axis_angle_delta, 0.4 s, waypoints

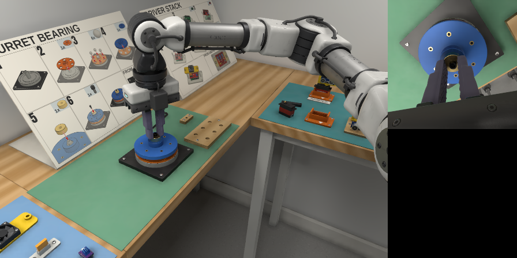R 720 3 76, 1 0 -100, -39 -92 0, 16. Base. Camera 311 434 453, 48 -69 -53, -82 -57 0

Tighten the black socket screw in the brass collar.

position: 0.0 0.0 -0.2; rotation: -0.01 0.01 1.00 53.1
base: 0.0 0.0 0.0
